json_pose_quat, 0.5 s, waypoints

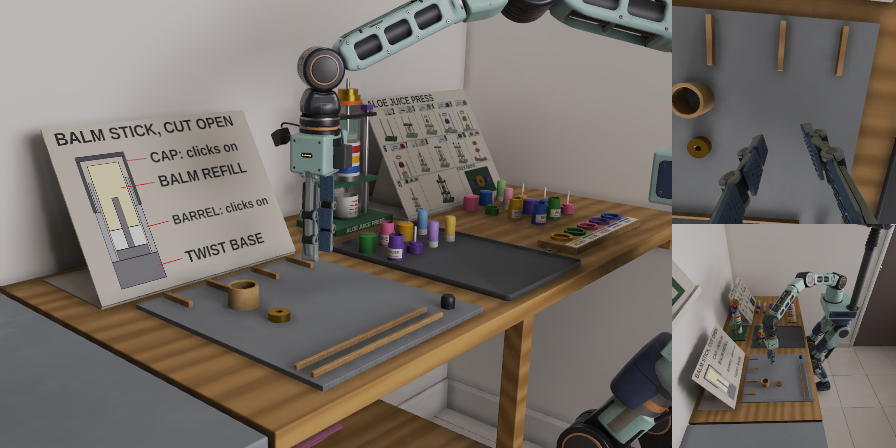R 506 478 88, 1 1 -100, 34 -94 0, 46. Base. Camera -315 1345 441, 65 -72 -26, -74 -67 1
{"arm": {"position": [0.506, 0.478, 0.088], "rotation": [0.002, -0.985, -0.172, -0.003], "gripper": 0.046}, "base": [0.000, 0.000, 0.000]}

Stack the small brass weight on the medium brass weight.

{"arm": {"position": [0.507, 0.477, 0.088]}, "base": [-0.049, 0.037, 0.001]}
